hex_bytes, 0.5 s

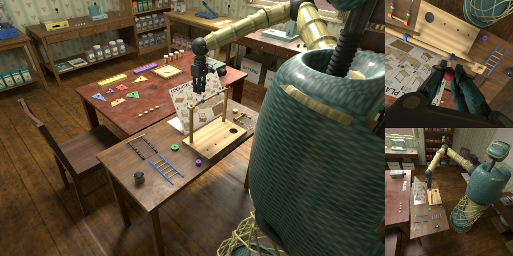R 38 633 1147, -1 100 2, -63 1 -78, 20. Base. Camera 977, 0 62 79, 100 0 0

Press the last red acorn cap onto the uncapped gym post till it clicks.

8BDBE48227FE81C94BFFF800800800
